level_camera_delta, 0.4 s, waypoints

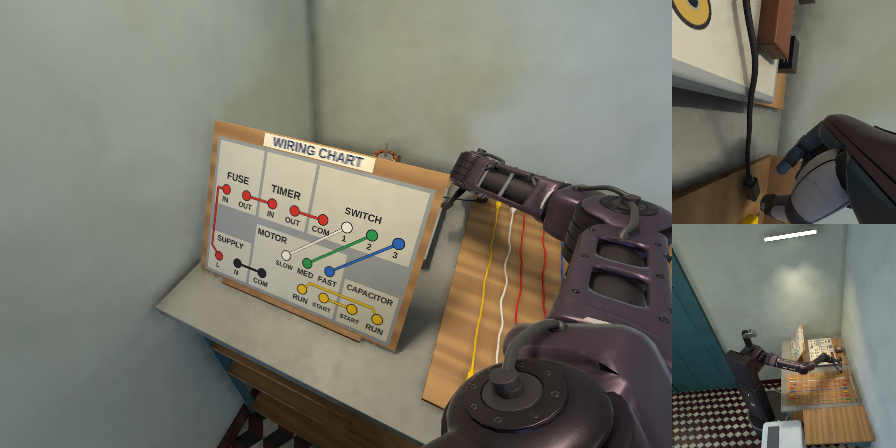R 353 468 608, 69 71 12, -17 1 98, 11, tips 12 22 105, 13 57 105, 5 36 62, -8 34 55, -18 33 50. Base. Head -36 44. Camera 515, 0 69 72, 100 0 0

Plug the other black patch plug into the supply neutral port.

R510523500500493506499t500500500i500500500m500500500r500500500l501500499 B500500500
